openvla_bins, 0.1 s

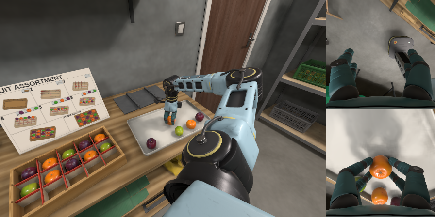R 42 60 771, 0 79 61, 22 -60 77, 31, tips 19 -23 130, 19 24 130, -19 26 131, -19 -26 131. L -417 389 -80, 0 79 61, 46 -54 70, 112, tips 19 66 131, 19 -66 131, -19 -66 131, -19 66 131. Base. Head -62 38. Camera 555, 0 -79 -61

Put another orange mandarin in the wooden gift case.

128 128 128 128 128 128 37 128 128 128 128 128 128 128 128 128 128 128 128 128 128 128 128 128 128 255 128 128 128 128 128 128 128 128 128 128 128 128 128 128 128 128 128
